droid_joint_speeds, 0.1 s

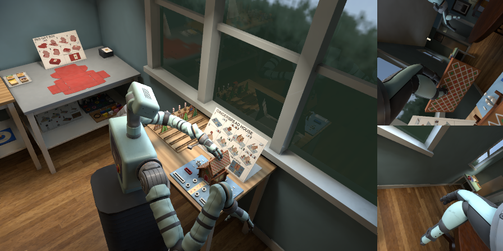R joints 0 61 45 130 155 164 152, 307 -517 278, 0 0 -100, 70 -71 0, 81, tips 13 -10 103, 18 89 104, 3 90 105. L joints 57 28 -52 113 48 -49 24, 449 -114 225, 43 -44 -79, -17 82 -55, 3, tips 12 -34 105, 18 -49 106, 3 -49 107. Torso joints 294. Base. Camera -182 -951 1297, 35 68 -64, 91 -42 5

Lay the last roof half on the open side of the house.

[0.00, 0.00, 0.00, 0.00, 0.00, 0.00, 0.00, 0.00, 0.000, 0.000, 0.000, 0.000, 0.000, 0.000, 0.000, 0.000, 0.000, -0.15, -0.08, -0.12, -0.25, -0.19, 0.32, -0.23, 1.00, 0.000, 0.000, 0.000, 0.000, 0.000, 0.000, 0.000, 0.000, 0.000, 0.000, 0.000, 0.000, 0.00]
